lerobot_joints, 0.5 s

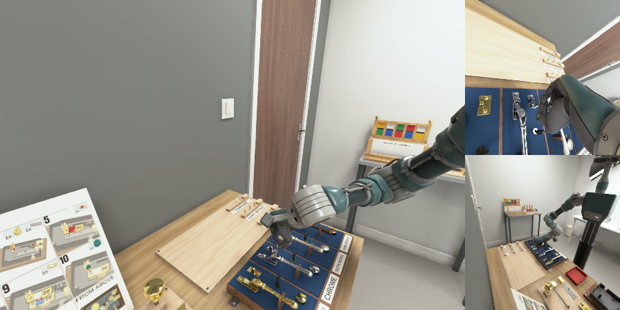R joints 19 44 -52 121 2 -104 93, 423 -203 54, -1 -8 -100, 73 -68 5, 0, tips 18 38 106, 19 52 109, 7 44 68, -10 41 61, -22 40 55. Torso joints 836. Base. Camera 302 313 484, 45 -84 -30, -88 -48 1
{"j1.pos": 19.1, "j2.pos": 43.6, "j3.pos": -51.8, "j4.pos": 121.5, "j5.pos": 1.5, "j6.pos": -104.3, "j7.pos": 93.0, "grip.pos": 0, "thumb_x.pos": 17.8, "thumb_y.pos": 37.7, "thumb_z.pos": 106.0, "index_x.pos": 19.0, "index_y.pos": 52.1, "index_z.pos": 108.5, "middle_x.pos": 6.7, "middle_y.pos": 43.9, "middle_z.pos": 68.4, "ring_x.pos": -9.6, "ring_y.pos": 40.9, "ring_z.pos": 61.1, "little_x.pos": -21.6, "little_y.pos": 40.3, "little_z.pos": 55.3, "t1.pos": 836.4, "forward.pos": 0.0, "left.pos": 0.0, "turn_left.pos": 0.0}

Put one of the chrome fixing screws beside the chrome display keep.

{"j1.pos": 18.6, "j2.pos": 43.5, "j3.pos": -53.3, "j4.pos": 118.4, "j5.pos": -2.1, "j6.pos": -101.9, "j7.pos": 93.6, "grip.pos": 0, "thumb_x.pos": 18.3, "thumb_y.pos": 40.6, "thumb_z.pos": 104.5, "index_x.pos": 18.9, "index_y.pos": 50.0, "index_z.pos": 106.9, "middle_x.pos": 6.6, "middle_y.pos": 43.9, "middle_z.pos": 68.2, "ring_x.pos": -9.6, "ring_y.pos": 41.0, "ring_z.pos": 61.0, "little_x.pos": -21.4, "little_y.pos": 40.3, "little_z.pos": 55.3, "t1.pos": 836.4, "forward.pos": 0.0, "left.pos": 0.0, "turn_left.pos": 0.0}
